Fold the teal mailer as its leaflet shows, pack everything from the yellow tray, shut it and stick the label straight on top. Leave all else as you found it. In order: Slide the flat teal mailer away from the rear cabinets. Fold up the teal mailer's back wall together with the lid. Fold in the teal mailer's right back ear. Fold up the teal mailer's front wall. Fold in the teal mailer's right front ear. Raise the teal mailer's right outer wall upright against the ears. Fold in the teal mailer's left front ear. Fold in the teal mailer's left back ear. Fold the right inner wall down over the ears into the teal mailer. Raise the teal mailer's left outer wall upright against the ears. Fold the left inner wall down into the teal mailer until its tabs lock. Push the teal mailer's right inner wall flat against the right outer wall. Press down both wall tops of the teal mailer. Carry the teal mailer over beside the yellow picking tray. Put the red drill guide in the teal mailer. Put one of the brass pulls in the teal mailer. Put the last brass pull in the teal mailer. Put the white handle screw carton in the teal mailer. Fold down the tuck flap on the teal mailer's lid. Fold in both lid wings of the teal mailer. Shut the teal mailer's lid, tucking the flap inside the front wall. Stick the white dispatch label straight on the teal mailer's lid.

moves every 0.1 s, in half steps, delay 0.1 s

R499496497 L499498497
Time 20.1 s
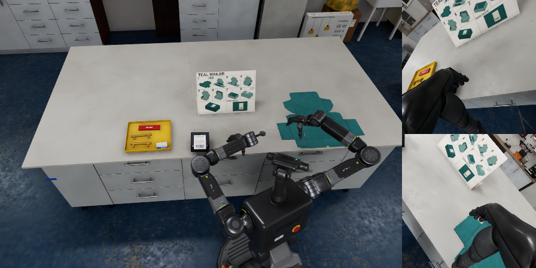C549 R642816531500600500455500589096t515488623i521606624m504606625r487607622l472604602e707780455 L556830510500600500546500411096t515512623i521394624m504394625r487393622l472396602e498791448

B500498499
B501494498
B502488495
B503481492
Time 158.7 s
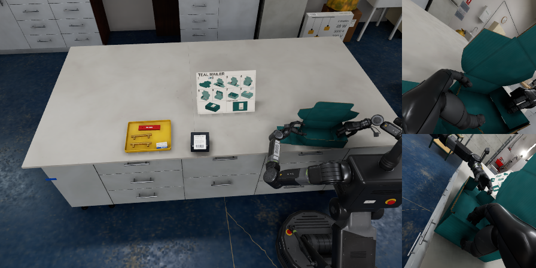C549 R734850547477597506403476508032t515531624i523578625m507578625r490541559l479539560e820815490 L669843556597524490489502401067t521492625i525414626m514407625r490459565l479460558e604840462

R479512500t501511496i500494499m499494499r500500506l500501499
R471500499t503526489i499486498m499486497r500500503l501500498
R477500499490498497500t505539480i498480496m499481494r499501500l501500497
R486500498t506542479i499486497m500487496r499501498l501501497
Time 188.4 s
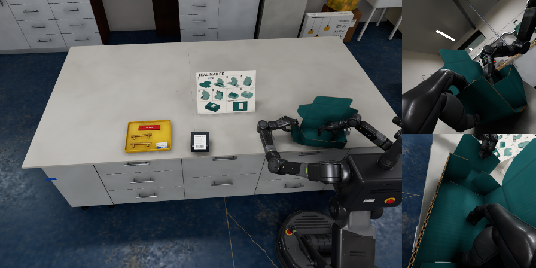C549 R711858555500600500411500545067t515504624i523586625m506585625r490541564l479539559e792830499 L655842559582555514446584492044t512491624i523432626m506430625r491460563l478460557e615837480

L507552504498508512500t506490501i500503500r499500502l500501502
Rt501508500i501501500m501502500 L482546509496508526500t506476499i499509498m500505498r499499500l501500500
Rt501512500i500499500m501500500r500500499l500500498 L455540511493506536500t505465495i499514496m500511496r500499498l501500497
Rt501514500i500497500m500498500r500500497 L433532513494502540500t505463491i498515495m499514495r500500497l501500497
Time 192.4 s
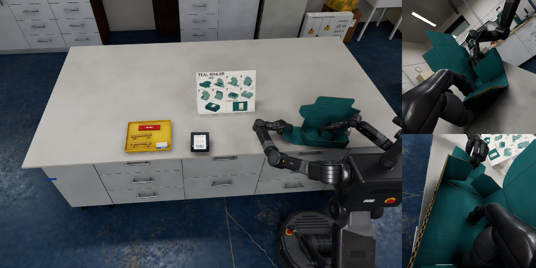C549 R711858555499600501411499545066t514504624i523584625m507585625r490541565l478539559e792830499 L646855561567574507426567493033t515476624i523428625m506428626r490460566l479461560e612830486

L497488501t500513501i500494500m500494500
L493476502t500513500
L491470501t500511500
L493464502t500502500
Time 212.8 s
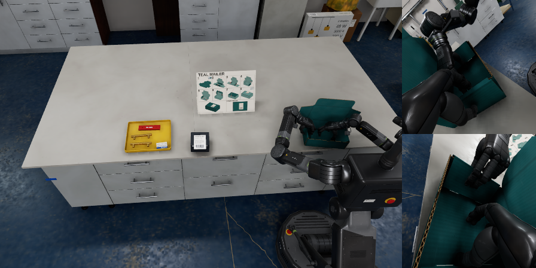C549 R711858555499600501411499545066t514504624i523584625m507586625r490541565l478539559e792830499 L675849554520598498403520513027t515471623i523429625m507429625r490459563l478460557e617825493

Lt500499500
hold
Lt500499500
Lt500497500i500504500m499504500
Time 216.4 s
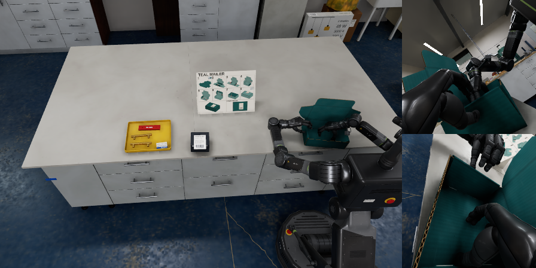C549 R711858555499600501411499545066t514503624i523584625m507585625r490541565l478539559e792830499 L674840555587549491451587505043t515483624i523425625m506426625r490459560l478460556e624835489

hold
Lr500500502
Lr500499502l500500502
Lt499498500
Ll501500501
L504500501t500497499l501501501
Lt500497499
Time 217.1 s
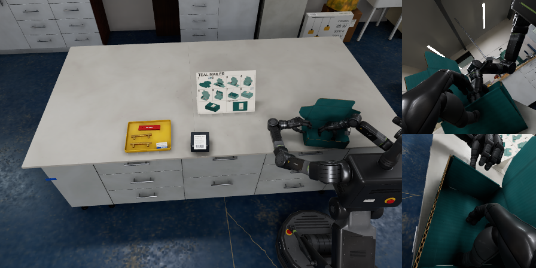C549 R711858555499600501411499545066t514503624i523584625m507585625r490541565l478539559e792830499 L674840555588547491453588505041t515482625i523426625m506426625r490460566l479460559e625836489

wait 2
Lt500500501i500498501
Lt500506502i500490503m500495501r500501505l500500501
Lt500517502i499480502m500485502r499498527l501502514
Lt500525499i498477499m499476501r496472551l499490538
Lt500524497i498480497m498476500r496439549l493459547
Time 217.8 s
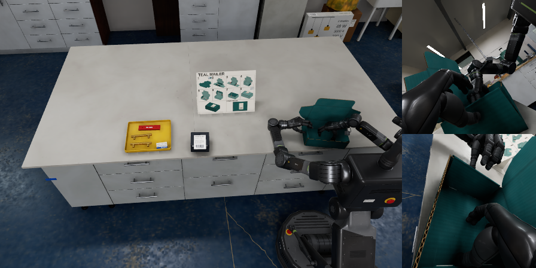C549 R711858555499600501411499545066t514503624i523584625m507585625r490541565l478539559e792830499 L674840555588547491453588505056t515489626i523415628m506420627r490462574l479462563e625836489

Li498487497m498482498r498440528l491438529
Lr501465506l494449506
Lr501484498l499475494
L501500503l501489495
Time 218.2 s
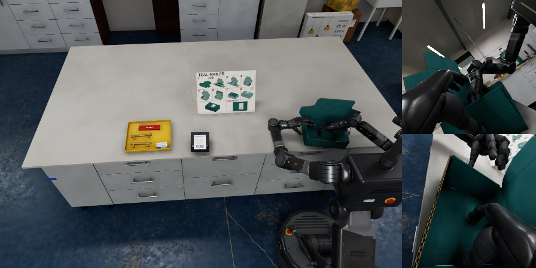C549 R711858555499600501411499545066t514503624i523584625m507585625r490541565l478539559e792830499 L674840555588547491453588505096t515512623i521394624m504394626r487401623l471407608e625836489

L504500501500500506500t500490502i500505502m500506500r500502499l501515504
L506500500502500513500t500484501i500511501m500511500r500510499l500520505
L508500500502500521500t500485501i500511501m500512500r500511499l500504502
L510498501501500523500t500489500i500511500m500512500r500511500l500497500
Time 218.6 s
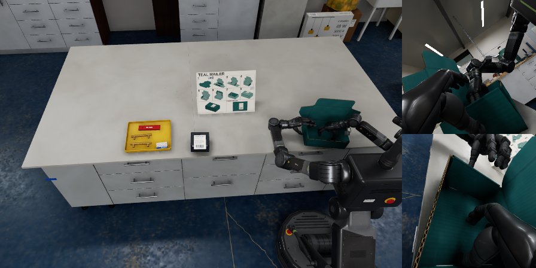C549 R711858555499600501411499545066t514503624i523584625m507585625r490541565l478539559e792830499 L675840554586551491450586506089t515504625i521400626m504399625r488401622l472413609e624836489

L511498499503502524500t500489500i500511500m500512500r500512500l501501500
L511500499503500524500t500487500i500511500m500512500r500512500l501513501
L509502499503500524500t500489500i500510500m500512500r500512500l500514500
L511500499501500523500t500502500i500511500m500512500r500512500l500510500
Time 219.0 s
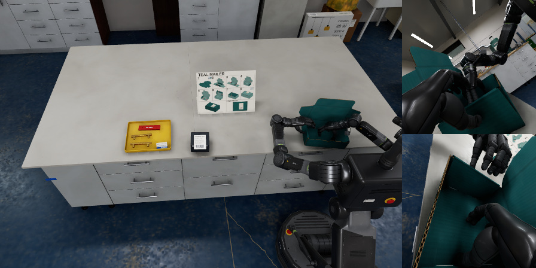C549 R711858555499600501411499545066t514503624i523584625m507585625r490541565l478539559e792830499 L676841554576564492437577507059t515489625i521415626m504415625r488416622l473416609e622835488

L511500499502502521500i500511500m500511500r500505500
L511500499501502523500t501494499i500501499m500499499r500501500l500497500
L511502499503500524500r500498500
L511502499503500524500t501488499i500500499m500499499r500503500l499500500
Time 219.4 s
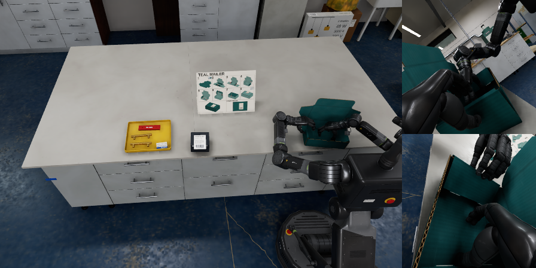C549 R711858555499600501411499545066t514503624i523584625m507585625r490541565l478539559e792830499 L677841553565575492425566509048t514490624i521426626m504427625r487425622l473425609e620833489

L508504500504500522500i500502500m500502500r500504500l500503500
L506508500502500521500
L506510502502500521500
L506514502502500521500e492484506
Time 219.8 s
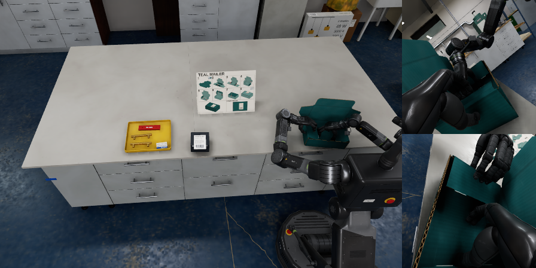C549 R711858555499600501411499545066t514503624i523584625m507585625r490541565l478539559e792830499 L678843553552585494416553510044t514484624i521425625m504425625r488428622l472425609e618831490

L506514502504500522500e492484506
L504516501502500521500e494488506
L504516501502500521500t501494500i500502500m500502500r500502500l500502500
L504518501502500521500i500503500
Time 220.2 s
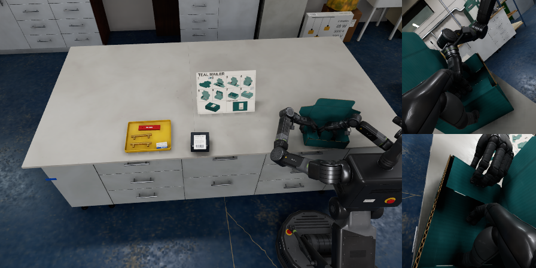C549 R711858555499600501411499545066t514503624i523584625m507585625r490541565l478539559e792830498 L678845553539592496409539511041t514481624i521425625m504425625r488428622l472425609e617828491

L504516501502500521500m500503500r500502500l500503500
L502518501501500523500t500495500i500503500r500502500l500503500
L501522503502500521500t500494499i500503500m500503500r500503500
L499526502503500518500t500493499i500504500m500503500r500503500l500502500
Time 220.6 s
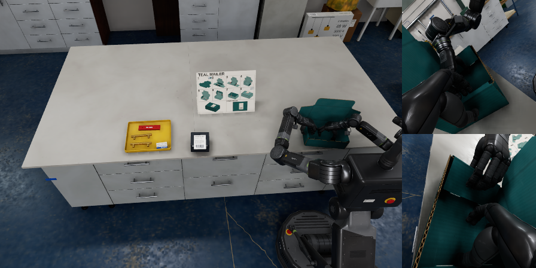C549 R711858555499600501411499545066t514503624i523584625m507585625r490541565l478539559e792830499 L678848553524597497404525511035t515478624i521428625m504428625r488430622l472428609e616826492

L499532504502500513500t501492499i500505500m500504500r500502500l500502500
L499534504501500511500t501491498i500505499r500502500l500503500
L499528502500500508500t501490498i500505499m500504500l500503500
Ll500503500
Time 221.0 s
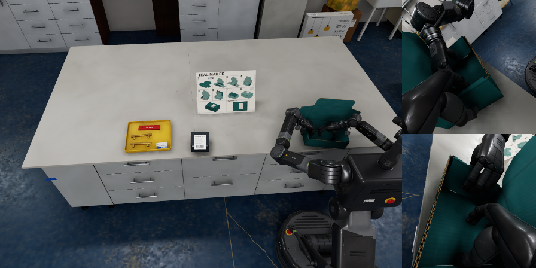C549 R711858555499600501411499545066t514503624i523584625m507585625r490541565l478539559e792830499 L677854553514599499402514512026t515473623i521433625m504432625r488433622l472431609e617826493

L502506501t500496500i500501500r500501500
Lt500499500i500499500m501500500
Lt501489498i500505499m500502499r500502499
L501504503t501486496i500507498m500503499
L501504503t501484496i500508499m500505499l501502500
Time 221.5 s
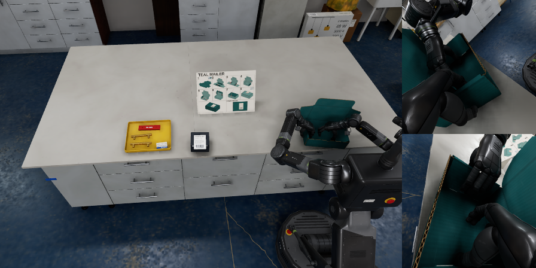C549 R711858555499600501411499545066t514503624i523584625m507585625r490541565l478539559e792830499 L677856553512599499401512511023t515472623i521434624m505434625r488434621l472434609e617826493

Lt501483495i500508498m500505499
Lt501482495i500509498
L499504502t501480494i500510497m500506498r500502500l500502500
Lt501479493
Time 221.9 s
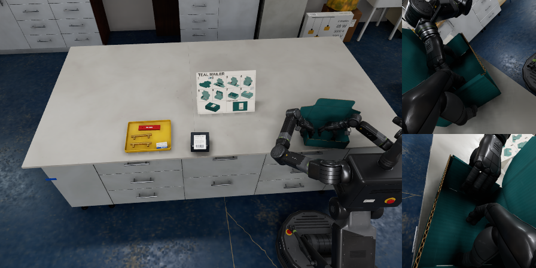C549 R711858555499600501411499545066t514503624i523584625m507585625r490541565l478539559e792830499 L676856553512599499401512511020t515470623i521436624m504435625r488435621l473436609e617826493

L497504501t502479493i499511497
L497504503t502478492m500506498r500503499
L495504503t502477492i499512497m500507498l500502500
L495504503499500502500t502476491i500514496m500508498
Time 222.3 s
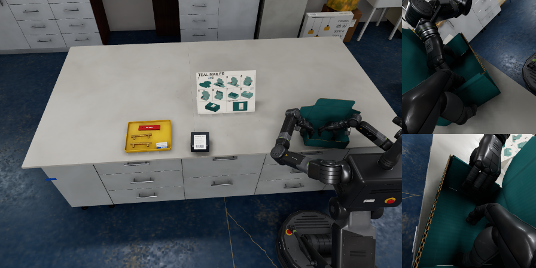C549 R711858555499600501411499545066t514503624i523584625m507585625r490541565l478539559e792830499 L676856553512599499401512512018t515468623i520436625m504435625r487435621l472437609e617826492

hold
Lt502475490i500516495m501510497r501503499l501503499
Lt502473489
hold
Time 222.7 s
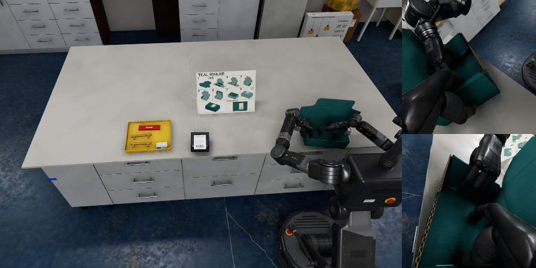C549 R711858555499600501411499545066t514504624i523584625m507585625r490541565l478539559e792830499 L676856553512599499401512512015t515467623i521437625m504437625r487436621l472438609e617826493

Lt503471488i499516495m500509497r500502500
Lt503470487i499516494m500510497r500502500
hold
Lt503469485i499517493m500509496r500503500
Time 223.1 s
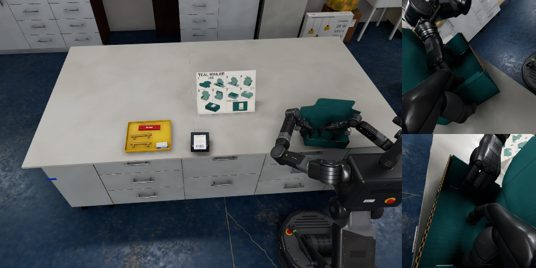C549 R711858555499600501411499545066t514504624i523584625m507585625r490541565l478539559e792830499 L675856554511599499401512512011t515465623i521440625m504439624r488438621l473439609e616826493

Lt503468484i499517493m500510496
hold
Lt504469484i500516494m500508497r500503499
Lt505468483m500509496
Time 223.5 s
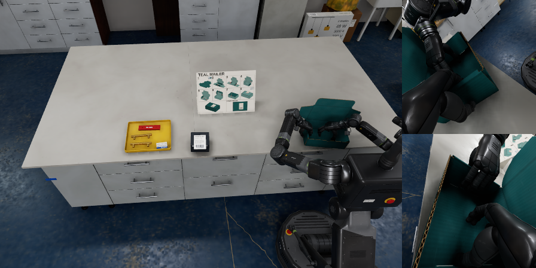C549 R711858555499600501411499545066t514503624i523584625m507585625r490541565l478539559e792830499 L674856554511599499401511512004t514461622i520443623m504443623r488441621l473440609e616826492

L508504502501500509500i499517493r500503499
L510512503504502522500m501509496
L510520501503502530500
L510528503502500532500
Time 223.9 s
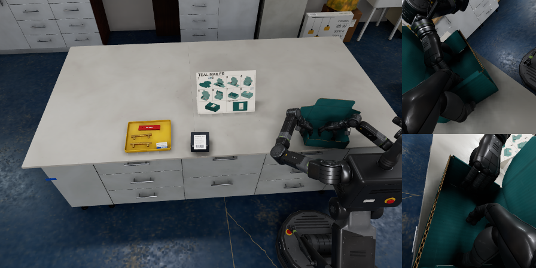C549 R711858555499600501411499545066t513503624i523584625m506585625r490541565l478539559e792830499 L675856553505600500401505512003t514462622i518444624m503443623r488442620l473440608e617825493

L508530502501500523500t506467482i502516493m501508497
hold
hold
hold
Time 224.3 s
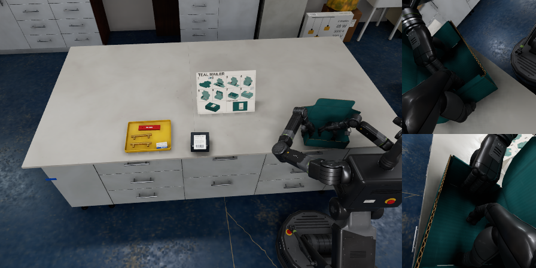C549 R711858555500600501411499545066t513504624i523584625m506586625r490541565l478539559e792830499 L675857554490599503401490512003t515463623i519445623m505444623r488443620l473440608e618823496

R506496495496496499500 L501524503497500495500
R510464495496490499500 L501522503497500491500
R519462493497482501500 L500520500496498486500
R528482490499478502500t500499500i500501500r500500501l500500501 L500518500496498486500
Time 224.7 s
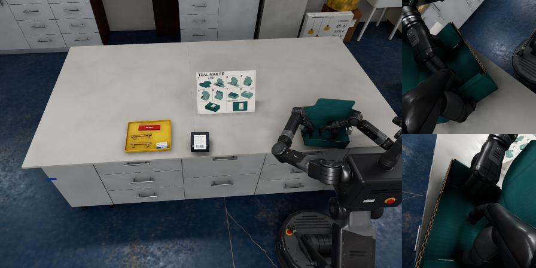C549 R712855554500600499409500541064t515508624i523586625m507587626r490541565l478539559e792829499 L675857554494600502401494513003t516462622i519444623m505444623r488443620l473440608e618823495

R532510485500474500500t500497500 L499518497
R528518486500476500500
R517512493500484500500t500493500
Rt500492500
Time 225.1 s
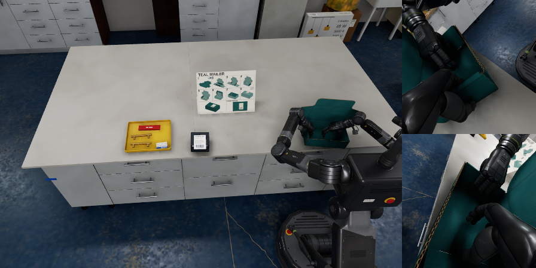C549 R717856551500600499404500526061t515511624i523587625m507587626r490541566l478539560e796828498 L675857554500600501401500512003t516462622i519444623m505443623r488442620l473440608e617824494

Rt500492500l501500500
hold
Rt499494499
hold
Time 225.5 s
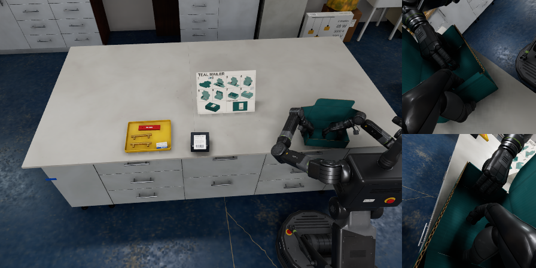C549 R718856551500600499403500525065t515507625i523587625m507587626r490541566l479539560e797828498 L675857554500600501401500512003t516462622i519444623m505443623r488443620l473440608e617824494

Rt500499500i500501501m500501500
Rt500496501i500506501m499504500r500500503l500499501
Rt500490500i499509500m499510500r499501525l501497513
Rt500484499i498514499m498515500r497526550l499509537
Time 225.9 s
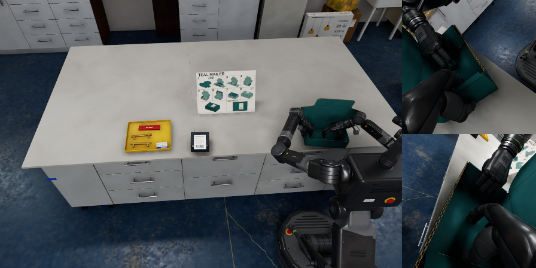C549 R718856551500600499403500525069t515506625i523591626m506589626r490540568l479539561e797828498 L675857554500600501401500512003t516462622i519444623m505443623r488443620l473440608e617824494

Ri498513498m498515499r496552551l495541546
Rt501487498r498563529l491561530
R503500499t500492498l494552507
Rt500492497r501517498l498527495
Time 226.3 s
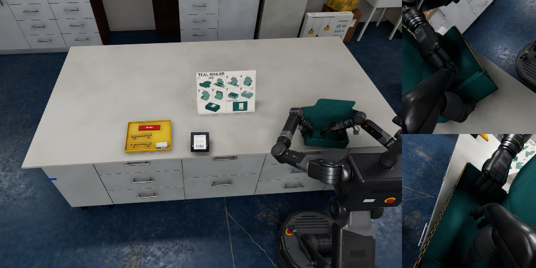C549 R718856551500600499403500525096t515492624i521604625m504605625r487595624l473585609e797828498 L675857554500600501401500512003t515462622i519444624m505443624r488442620l473440608e617824494

Rr501507498l501510496
Rt500494498l500505497
Rr500503500l500504498
hold
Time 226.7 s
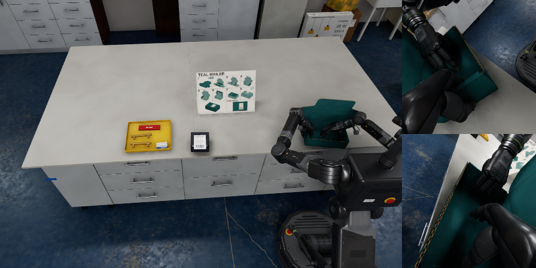C549 R718856551500600499403500525096t515488623i521604625m504606625r488607621l472602604e797828498 L675857554500600501401500512003t515462622i519444624m505443624r488442620l473440608e617824494

hold
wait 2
R504502499500498500500t500505502i500497501m500495501r500496500l500498501
R508502500500496500500t500509503i500498501m500498501r500494500l500496502
R511504499500494500500t500516504i500495502m500496501
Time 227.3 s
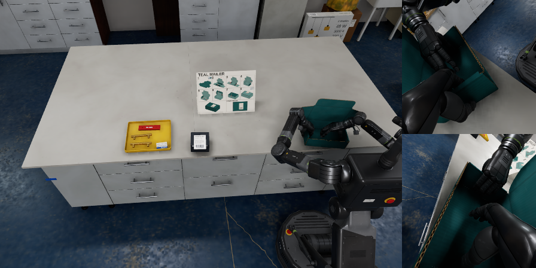C549 R718856551500600499403500525096t515488623i521603625m504605625r488606622l472604602e797828498 L675857554500600501401500512003t515462622i519444624m505443624r488442620l473440608e617824494

R511504499t500520503i499493502m500496501
R508504500500496500500t500525501i499489502m500494500
Rt501520500i500491502m500495500
R500500500t500510500i500494501m500496500
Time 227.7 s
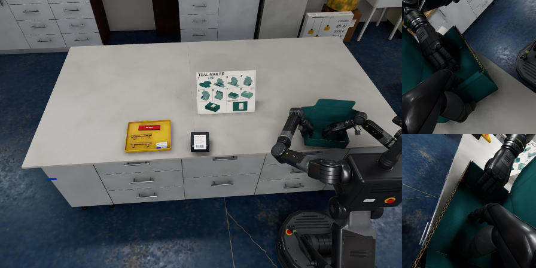C549 R720857551500600500402500522071t515511627i520595627m504599626r488601622l472601604e798828497 L675857554500600501401500512003t515462622i519444624m505443624r488442620l473440608e617824494

Rt499470496i501509497m500503499l500498501
Rt499462494
Rt500461492
Rt500470492m500501500
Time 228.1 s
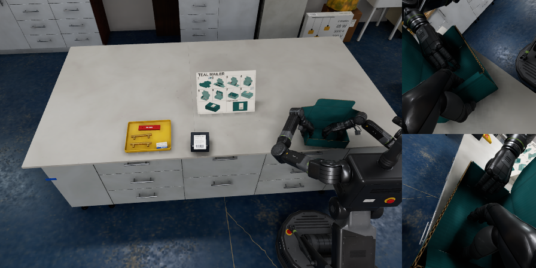C549 R719857551500600500402500521077t515506626i521597626m504599625r488601622l472599605e798828497 L675857554500600501401500512003t515461622i519444624m505443624r488442620l473440608e617824494

Rt499473492i500501500
Rt498473491
Rt498474490
Rt497474490
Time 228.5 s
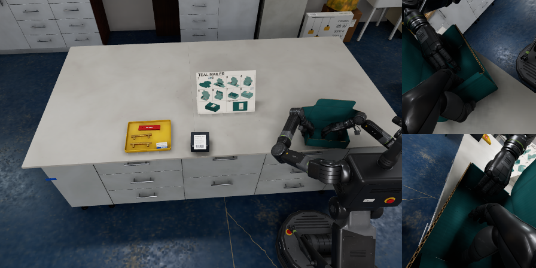C549 R719857551499600500402499521088t517497625i521600625m504600625r488601622l472599605e797828497 L676857554500600501401500512003t515461622i519443624m505442624r488441620l473440608e618824494

Rt498489495
Rt499498499i500498500m500498500r500499500l500493503
R496484501499500502500t499513503i500492500m500493500r500493500l500482504
R485464500500500506500t500516503i500487500m500488500r500489500l501479503
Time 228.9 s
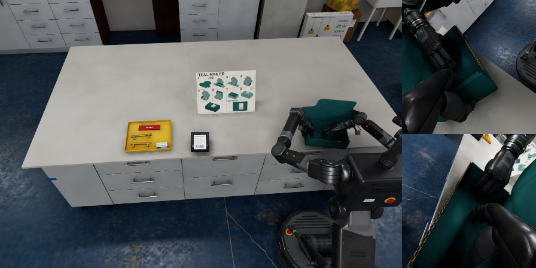C549 R719857551499600500402500521096t515482621i521600625m504600625r488601622l472597606e798828497 L676857554500600501401500512003t515461622i519443624m505442624r488441620l473440608e618824494

R490432493503496511500t500516503i500488500m500488500r500489500l501484501
R509410484503492516500t500511501i500488500m500488500r500489500l500495500
R540408481504490520500t500505499i500488500m500488500r500489500l500496500
R558428481502490520500t500503498i500488500m500488500r500488500l500498500
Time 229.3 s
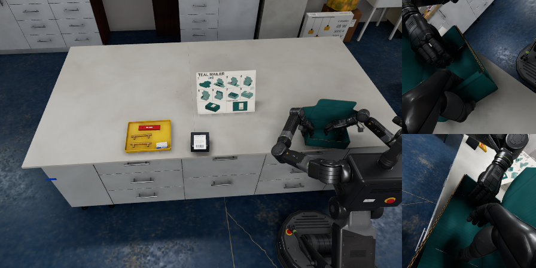C549 R718846550493600501402493519068t515503626i521585625m504586625r488588622l473576609e799826498 L676857554500600501401500512003t515461622i519443624m505442624r488441620l473440608e618824494

R574460483501492517500t500507499i500495500m500489500r500488500
R579484487500494513500t500511500i500495500m500495500r500495500
R559496493500496508500t500512500m500497500r500495500
R528500498t500512500i500497500
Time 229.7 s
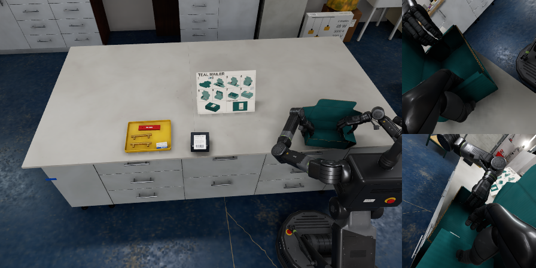C549 R731836546481598502403481513049t515510624i521575625m504573625r488574622l473574609e810824492 L676857554500600501401500512003t515461622i519443624m505442624r488441620l473440608e617824494

Rt500505499i500496499m500497499
Rt500501500i500499500m500499500
Rt500501500
Rt501511499i500496500m500498500
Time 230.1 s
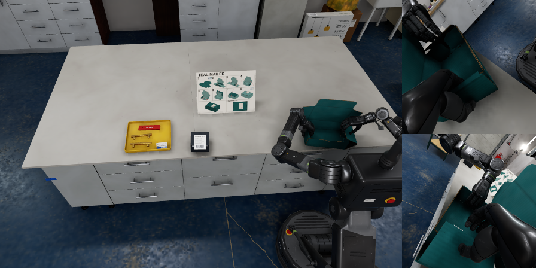C549 R735836546479598502403479513036t515519624i521570625m504571625r488572622l473574609e813824490 L676857554500600501401500512003t515461622i519443624m505442624r488441620l473440608e617824494

Rt502520496i499490498m500495499
R498498499t500501500i500501500m500501500
hold
R498498499
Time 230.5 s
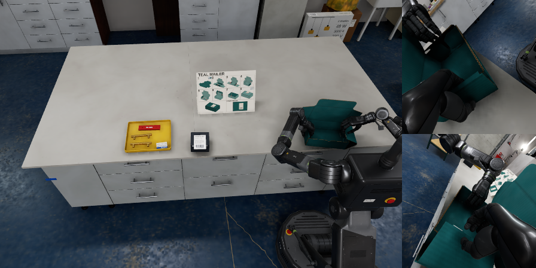C549 R735836546479598502403479513019t516532622i521565624m504568625r488572622l473574609e813824490 L676857554500600501401500512003t515461622i519443624m505442624r488441620l473440608e617824494

R498498499
hold
hold
R502492501503502516500t500495500i500505500m500505500r500505500l500505500 L496520499497500501500
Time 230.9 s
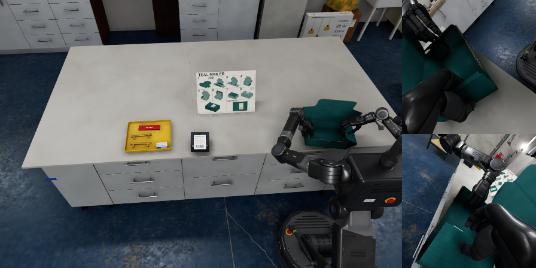C549 R735836545479598502403479513033t515523624i521571625m504572625r488572622l473574609e813824490 L676857554500600501401500512003t515461622i519443624m505442624r488441620l473440608e617824494

R506486500505504531500t500490500i500510500m500510500r500510500l500509500 L500520500497502501500
R513482500506504542500 L502520501
R512482502506504542500l500505500 L504522501
R511484504506506542500i500502500
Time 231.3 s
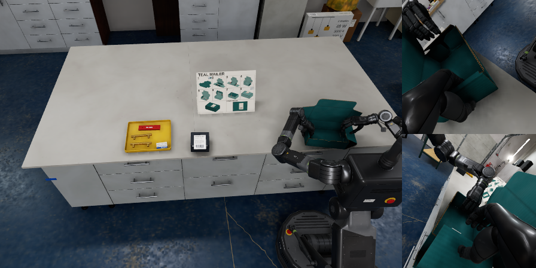C549 R735833545463593505408463513050t515515624i521579625m504580625r488580622l473582609e815828485 L676857554500600501401500513003t515461622i519443624m505442624r488442620l473440608e618824495

R514486502506506542500
R525490501506506542500
R534498498506504542500
R545506497508506542500
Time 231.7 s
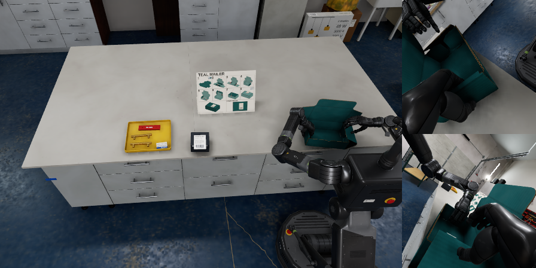C549 R737830545439579511422438514053t515513624i521581625m504582625r488582622l472584609e816835476 L676857554500600501401500513003t516461622i519443624m505443624r488442620l473440608e618824495

R554514496508506540500
R567532494507506538500e478544443
R571552493506504533500e474542448
R547572496505504525500e468538461
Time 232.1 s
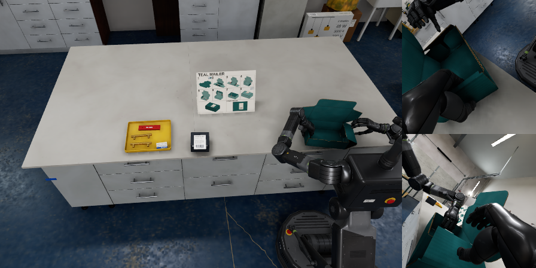C549 R747831544421558517443419513053t515513624i521581625m504582625r488582622l472584609e813843464 L676857554500600501401500513003t516461622i519443624m505443624r488442620l473440608e618824495

R513576500503504516500e466532475
R480554504e468524490
R468524507499502502500e479512500
R466496508500498500500e489504509
